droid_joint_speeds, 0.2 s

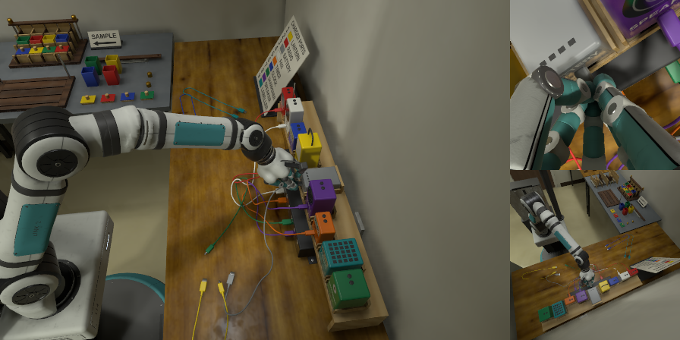R joints -24 25 95 156 -33 41, 698 223 110, 53 -1 -85, -85 0 -53, 0, tips 0 -9 141, 10 -3 152, 6 6 151, -6 5 150, -12 -3 152. Torso joints 470. Base. Camera 511 -348 906, 8 62 -78, 99 -12 1

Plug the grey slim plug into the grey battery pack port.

[-0.02, -0.05, 0.08, -0.03, 0.02, 0.05, 0.89, 0.000, 0.000, 0.000, 0.000, 0.000, 0.000, 0.000, 0.000, 0.000, 0.000, 0.000, 0.000, 0.000, 0.000, 0.000, 0.000, 0.000, 0.000, 0.00]
